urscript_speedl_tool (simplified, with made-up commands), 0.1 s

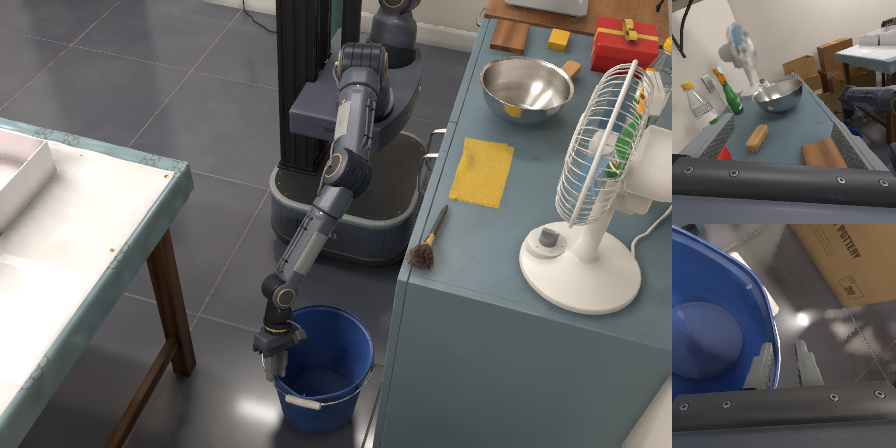R -99 1470 921, -4 90 -43, -71 -32 -62, 24. L 541 779 1636, -36 7 -93, -84 39 36, 110. Camera 1754, 2 72 70, 100 -3 0

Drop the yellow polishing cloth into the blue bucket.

right: speedl(in_tool([0.000, 0.000, 0.000, 0.00, 0.00, 0.00]), a=5)
right: rq_move(199)
left: speedl(in_tool([0.000, 0.000, 0.000, 0.00, 0.00, 0.00]), a=5)
left: rq_move(0)
